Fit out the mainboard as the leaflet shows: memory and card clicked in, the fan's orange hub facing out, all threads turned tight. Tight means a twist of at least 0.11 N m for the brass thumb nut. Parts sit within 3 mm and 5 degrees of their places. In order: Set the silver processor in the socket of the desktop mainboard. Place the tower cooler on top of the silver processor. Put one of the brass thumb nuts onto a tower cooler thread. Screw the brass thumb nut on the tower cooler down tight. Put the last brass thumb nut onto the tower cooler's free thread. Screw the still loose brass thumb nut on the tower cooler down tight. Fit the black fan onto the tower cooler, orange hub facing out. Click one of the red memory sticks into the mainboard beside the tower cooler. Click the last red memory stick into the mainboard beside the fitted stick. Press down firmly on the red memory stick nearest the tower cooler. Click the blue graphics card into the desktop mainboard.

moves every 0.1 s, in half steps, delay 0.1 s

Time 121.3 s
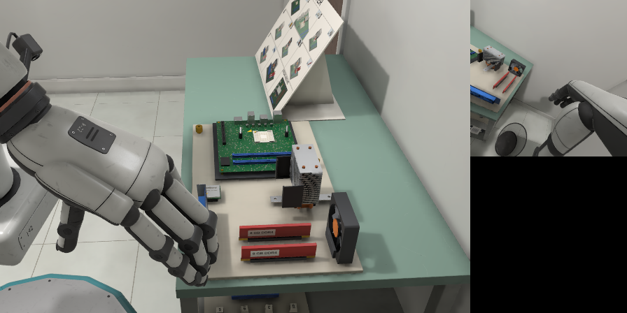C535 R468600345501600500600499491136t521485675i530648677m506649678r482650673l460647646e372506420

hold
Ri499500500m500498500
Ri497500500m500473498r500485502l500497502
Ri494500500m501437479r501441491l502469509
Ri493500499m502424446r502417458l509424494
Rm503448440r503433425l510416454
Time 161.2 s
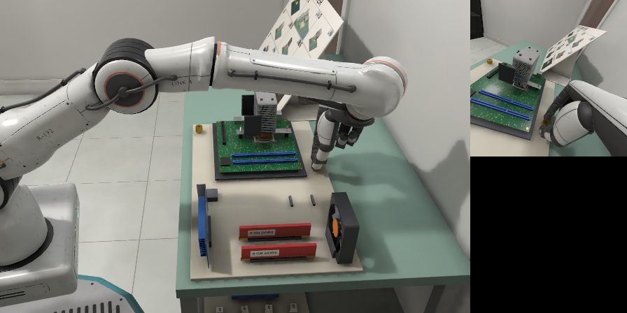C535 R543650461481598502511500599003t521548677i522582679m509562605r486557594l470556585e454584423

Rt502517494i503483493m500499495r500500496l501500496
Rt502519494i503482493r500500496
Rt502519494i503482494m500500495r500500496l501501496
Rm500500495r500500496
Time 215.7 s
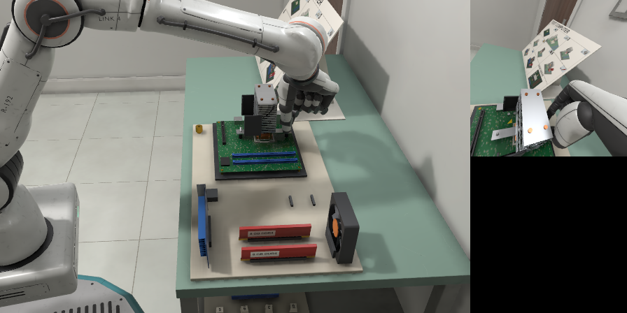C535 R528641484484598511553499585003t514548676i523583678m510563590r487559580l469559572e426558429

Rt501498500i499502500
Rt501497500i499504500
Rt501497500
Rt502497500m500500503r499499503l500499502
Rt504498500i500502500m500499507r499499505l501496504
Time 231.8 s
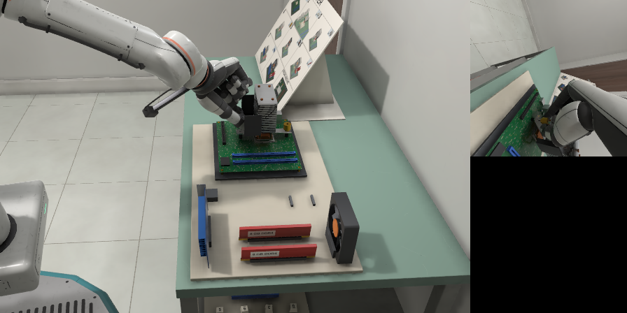C535 R501639482562578507489499599001t521551676i523582679m509564589r486561579l469560572e377546427

Rt504516495i503483494
R496498497500502500500t503518494i503481493
R496494497500504498500
R496496499503506494500
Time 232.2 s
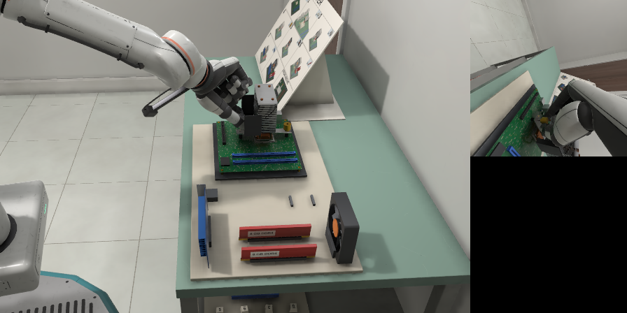C535 R501639482562578507490499600000t521551676i523581678m509564589r486561579l469560572e376546427

R498496500504508491500t502512496i502488496
R496496499504508491500t502507498i501492498m500501499
R496496499504508491500t502509497i501490497
R496498497502508488500t501508498i501492498
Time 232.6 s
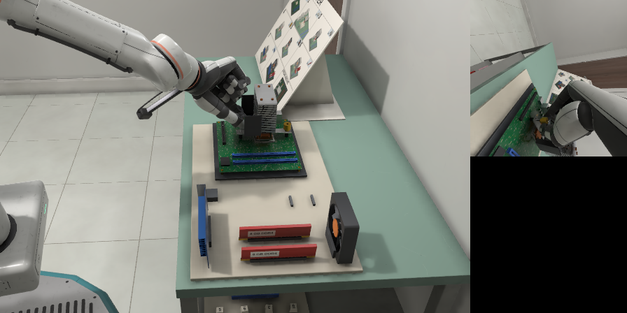C535 R501639482567574505496497600001t522551676i522582679m509564588r486561579l469560572e372546426

R496498497502508488500i501491497
R496500497503506494500t501510497i502488496m500499501
R498500498t501512496i502487495
Rt502511497i502490497
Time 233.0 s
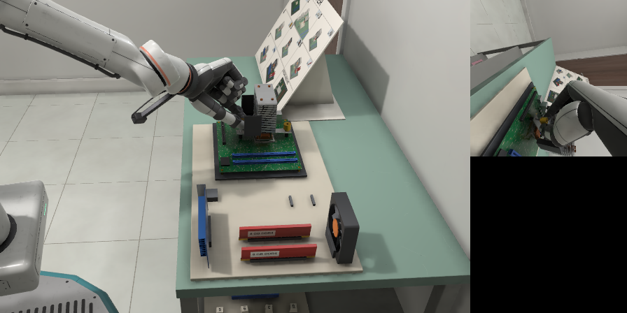C535 R501639482571570503500495600000t522551676i523581678m510564589r486561579l469560572e370545426

Rt501508498i501493498
hold
hold
R500498500500500502500
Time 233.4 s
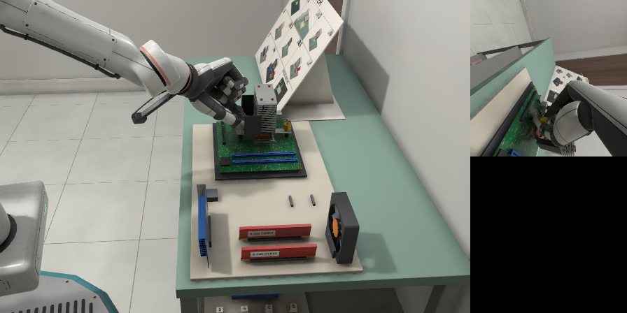C535 R501639482571570503500495600001t522551676i522582679m510564589r486561579l469560572e370545426

R500498500499500506500
hold
hold
hold
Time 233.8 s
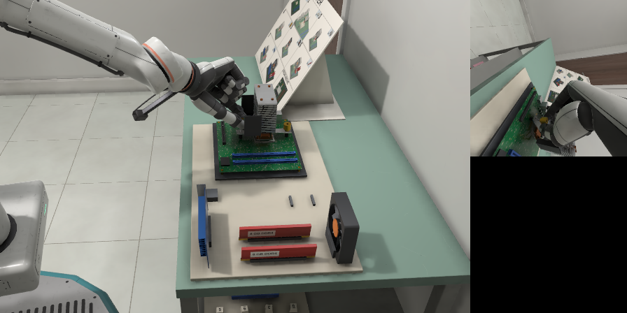C535 R501639482569572503500496600001t522551676i522582679m510564589r486561579l469560572e370545426

R498502500
hold
R500502498
R500502498
hold
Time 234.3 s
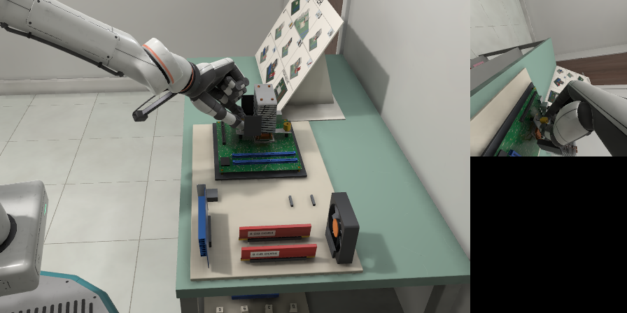C535 R501639482569572503500496600001t522551676i522582679m510564589r486561579l469560572e371545426

hold
hold
hold
hold
R496500497
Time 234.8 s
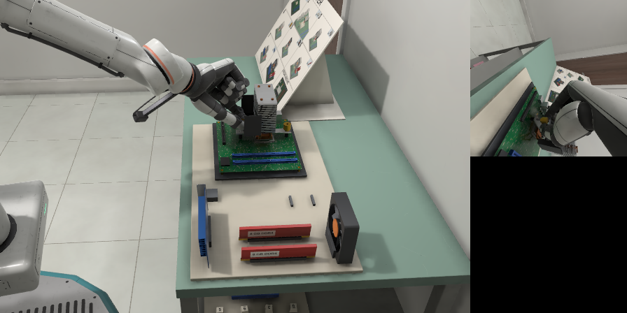C535 R501639482569572503500496600001t522551676i522582679m510564589r486561579l469560572e371545426

Rt501510497i501490497
Rt502512496i502488496
Rt501508498i501492498
hold
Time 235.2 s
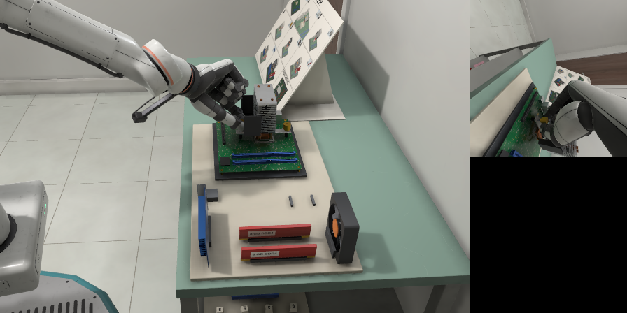C535 R501640482569572503500496600000t522551676i522582678m510564589r486561579l469560572e371545426

R498498500
hold
R498498498
hold
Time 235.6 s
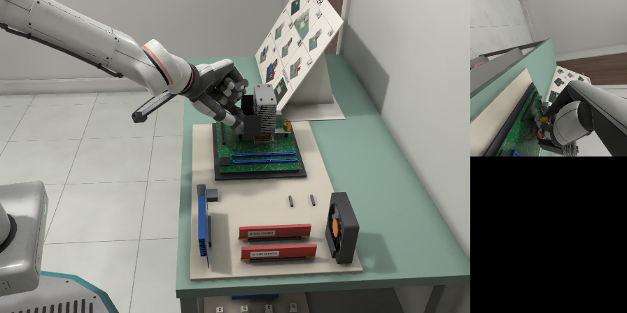C535 R501640482569572503500496600001t522551676i522582679m510564589r486561579l469560572e370545426

hold
hold
R498500500500498500500
R498502498498496500500
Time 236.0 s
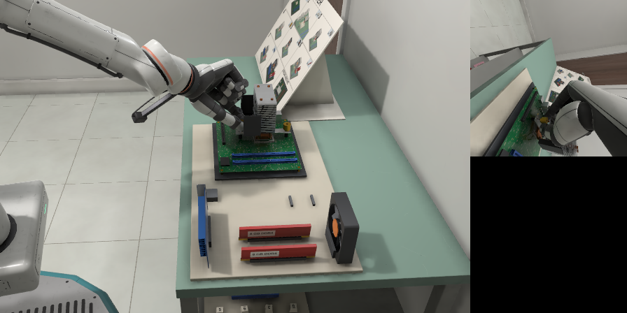C535 R501640482569572503500496600001t522551676i522582679m510564589r486561579l469560572e371545426

R500504498498494500500
R500504498500492500500
R498504498502490500500
R498504498500492500500
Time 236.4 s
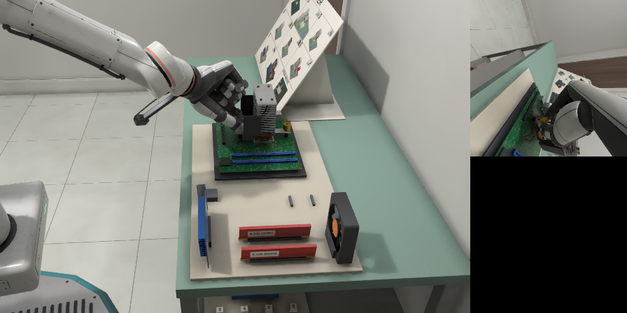C535 R501641482569572506495497600000t522551676i522582679m510564589r486561579l469560572e373546426

R500504498500496500500
R500502498500500500500
R498500500500510500500i502490497
R498500502500520500500
